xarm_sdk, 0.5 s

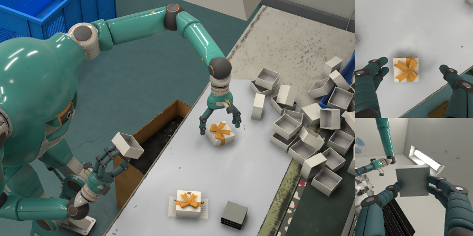R 412 -52 933, 34 62 70, -33 -62 71, 50, tips 0 -32 145, 12 34 147, -12 34 146. L 607 271 845, 15 -14 -98, -67 -74 0, 108, tips 0 63 145, 12 -62 147, -12 -62 147. Camera 968 -868 2157, -28 62 -73, 89 45 4
right.set_servo_cartesian([411.9, -52.2, 932.9, 45.3, -0.4, 151.9])
right.set_gripper_position(335)
right.move_thumb(0.0, -32.4, 145.3)
right.move_index(11.5, 34.5, 146.5)
right.move_middle(-11.5, 34.5, 146.4)
left.set_servo_cartesian([606.8, 270.8, 844.8, -179.8, -11.9, -42.1])
left.set_gripper_position(728)
left.move_thumb(0.0, 63.4, 145.0)
left.move_index(11.5, -61.7, 146.8)
left.move_middle(-11.5, -61.7, 146.7)

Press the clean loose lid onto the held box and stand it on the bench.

right.set_servo_cartesian([412.0, -52.1, 932.9, 45.2, -0.4, 151.9])
right.set_gripper_position(238)
right.move_thumb(0.0, -20.5, 142.6)
right.move_index(11.5, 24.0, 144.8)
right.move_middle(-11.5, 24.0, 144.6)
left.set_servo_cartesian([602.3, 311.6, 831.3, -180.2, -11.8, -38.7])
left.set_gripper_position(733)
left.move_thumb(0.0, 63.6, 145.0)
left.move_index(11.5, -61.8, 146.5)
left.move_middle(-11.5, -61.8, 146.5)
